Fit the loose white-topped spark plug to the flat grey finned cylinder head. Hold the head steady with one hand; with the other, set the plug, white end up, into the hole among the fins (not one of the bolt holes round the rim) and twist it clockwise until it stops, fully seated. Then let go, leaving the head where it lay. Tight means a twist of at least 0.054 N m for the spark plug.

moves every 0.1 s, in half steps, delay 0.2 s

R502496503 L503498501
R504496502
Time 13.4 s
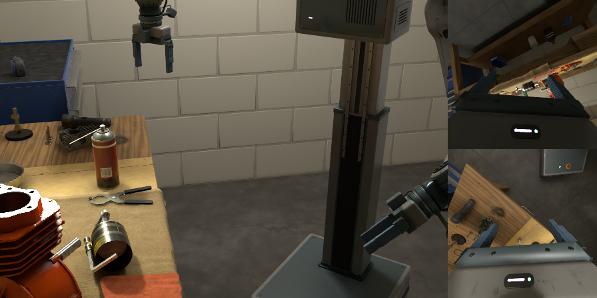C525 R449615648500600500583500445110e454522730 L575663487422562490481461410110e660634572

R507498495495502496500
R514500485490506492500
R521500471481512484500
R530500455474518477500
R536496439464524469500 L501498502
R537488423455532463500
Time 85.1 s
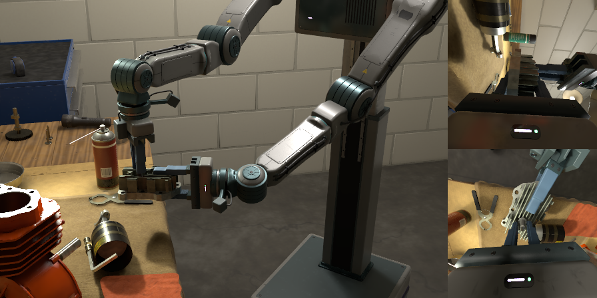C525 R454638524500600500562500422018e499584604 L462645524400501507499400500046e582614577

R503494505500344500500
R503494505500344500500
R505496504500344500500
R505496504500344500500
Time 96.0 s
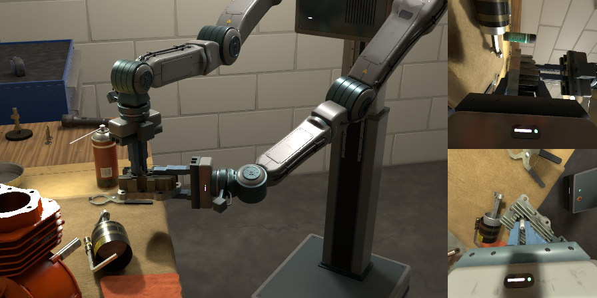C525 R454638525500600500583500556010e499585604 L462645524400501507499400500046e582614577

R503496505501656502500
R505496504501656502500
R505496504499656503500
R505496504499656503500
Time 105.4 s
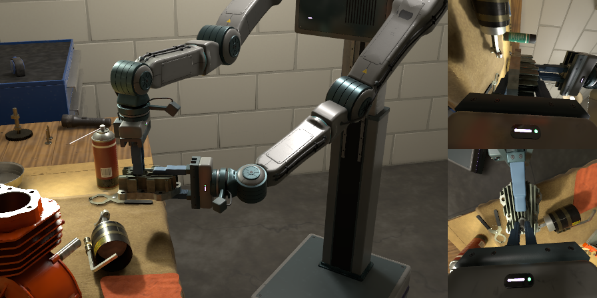C525 R453639524500600500495500400010e499585604 L462645524400501507499400500046e582613577

R505496504500500500508
hold
hold
hold
hold
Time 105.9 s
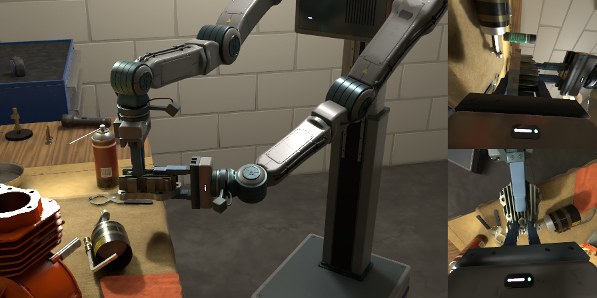C525 R453639524500600500495500400018e499584604 L462645524400501507499400500046e582614577

R503494505500494500500
R503494505500458500500
R503494505500414500500
R505494507498380501500
R505494507498364501500
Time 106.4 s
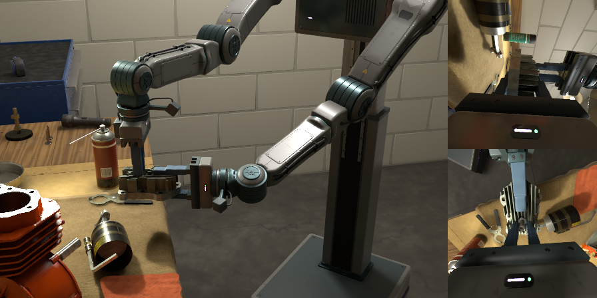C525 R453639524501600500505500400018e499584604 L462645524400501507499400500046e582614577

R506494505500358500500
R505494504500356500500
R505492504500354500500
R503494505500354500500
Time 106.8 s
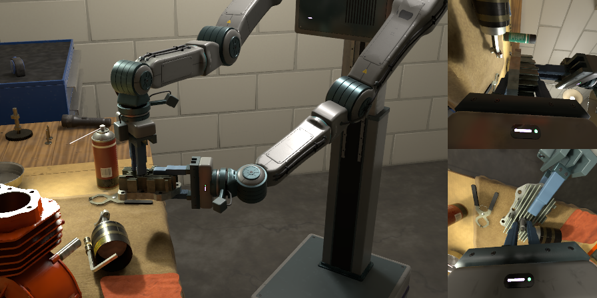C525 R454639525500600500569500428018e499585604 L462645524400501507499400500046e582614577

R503494505500354500500
R503494505500354500500
R503494505500354500500
R505494504500354500500
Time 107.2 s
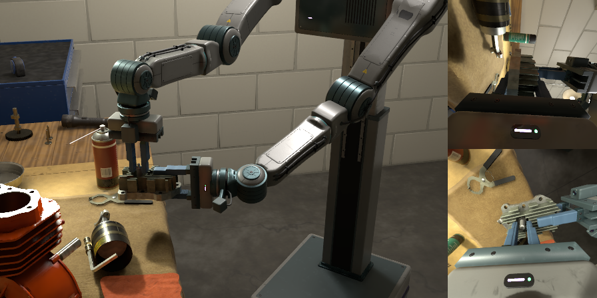C525 R453638524500600500600500498018e499584604 L462645524400501507499400500046e582614577

R505494504500354500500
R505494504498354501500
R503494505498354501500
R503494505500362500540
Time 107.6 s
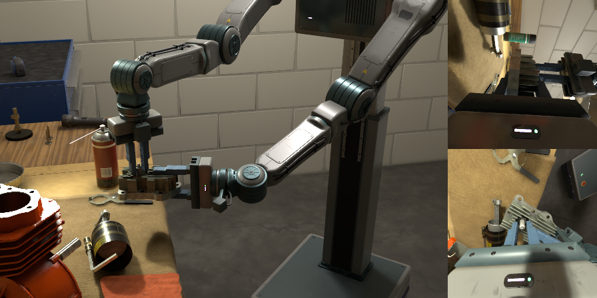C525 R453638524500600501572499569018e499584604 L462645524400501507499400500046e582614577

R503494505500398500540
R505494504500440500540
R505496504500474500540
R505496504500492500540
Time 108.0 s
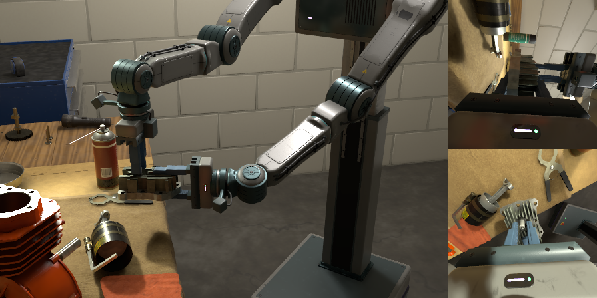C525 R453638524500600500513500599035e499584604 L462645524400501507499400500046e582614577

R503494505500498500536
hold
hold
hold
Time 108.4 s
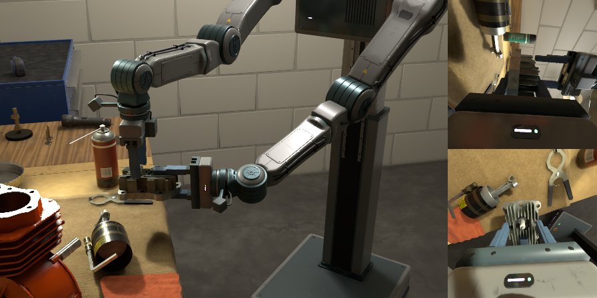C525 R453638524500600501506499600068e499584604 L462645524400501507499400500046e582614577

hold
R505496504
R509498503500500507500
R515498504500500514500
R522500504501500526500
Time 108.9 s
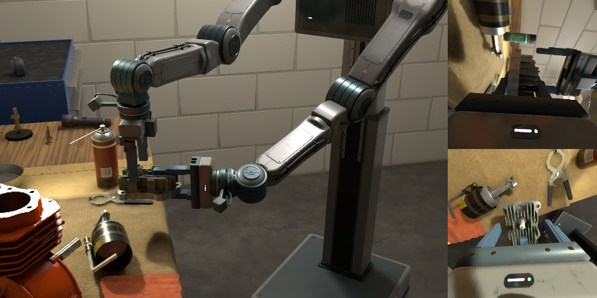C525 R453638524500600501506499600094e499584604 L462645524400501507499400500046e582614577

R527500503499500534500
R533502502501500540500
R533502502502500545500
R533500502502500545500
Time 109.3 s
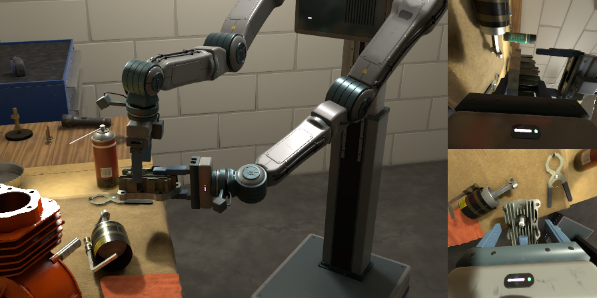C525 R456639524487599501506500600094e507594605 L462645524400501507499400500046e582614577

R528500502502500542500
R519506504501500533500
R509514503501500523500
R498522504
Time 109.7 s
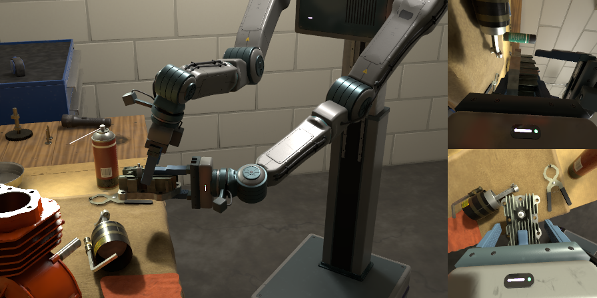C525 R460639524465593503506500600094e519601605 L462645524400501507499400500046e582614577

R493526505
R492520503
hold
hold
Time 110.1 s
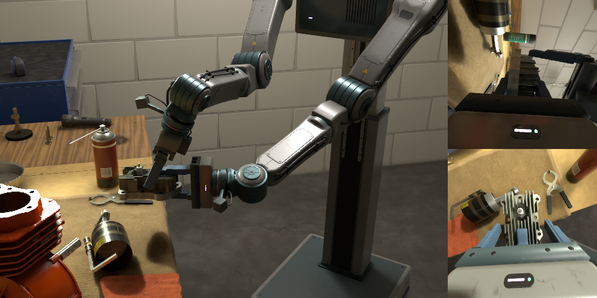C525 R460643524458591503506499600094e520603606 L462645524400501507499400500046e582614577

R502496503500500500460
R503496505500500500460
R502496503500500500460
R502496503
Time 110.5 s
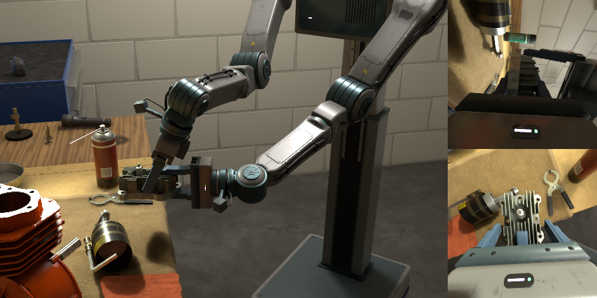C525 R460644524458591503506499600094e520603606 L462645524400501507499400500046e582614577

R502496503498500501460
R503496505500500500490
R503496505500500500490
R503496505500500500490
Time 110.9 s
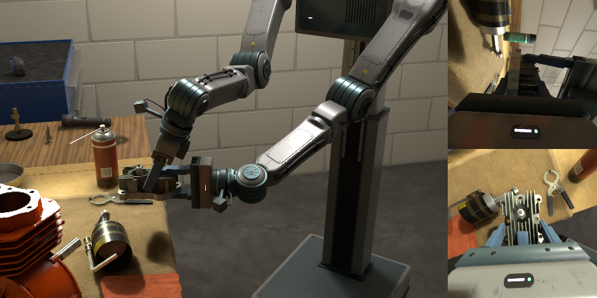C525 R460645524458591503506500600073e520603606 L462645524400501507499400500046e582614577

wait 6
L504490502501500502520
hold
hold
hold
hold
R501490502 L506498505
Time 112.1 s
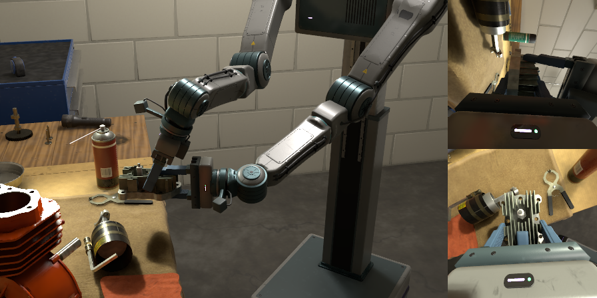C525 R460645524458591503506499600073e520603606 L462644524400501507499400500056e581613577

L518498505
L541496503
L573496501
L608496498
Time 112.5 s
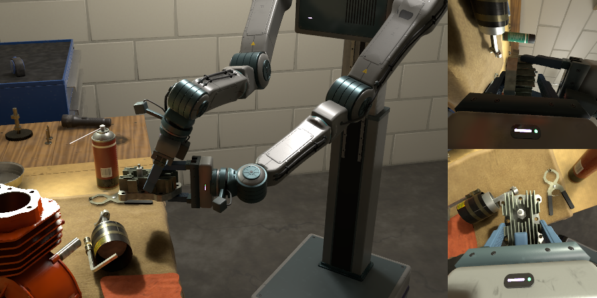C525 R460645524458591503506500600073e520603606 L463644524400500507500400500066e583615578

R505492514 L631496497
R508492536498496501500 L640494498498500501500
R508494568500494500500 L628494499
R509498601500490500500 L602494500
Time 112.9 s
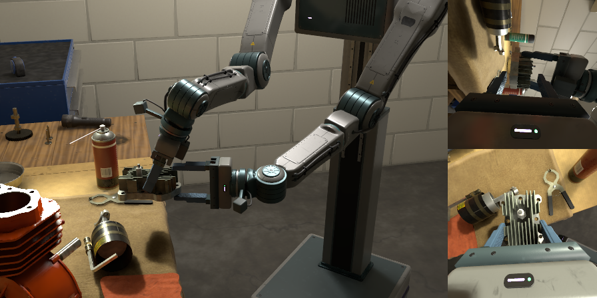C525 R460645525458591503506500600073e520605607 L478644523400501507499400500066e596628586

R507500626501488502500 L569496501
R506502642501486502500 L538496503
R505502647501486502500
R501502650500486500500
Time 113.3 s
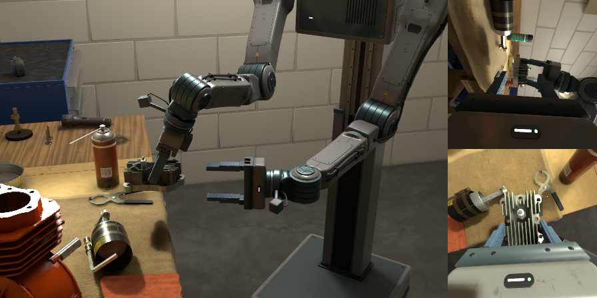C525 R461645539458591500501500600073e526620619 L494644522400500507500400500066e605634589

R500502651500486500500
R494502653501484502500
R490502651501484502500
R484502649501484502500
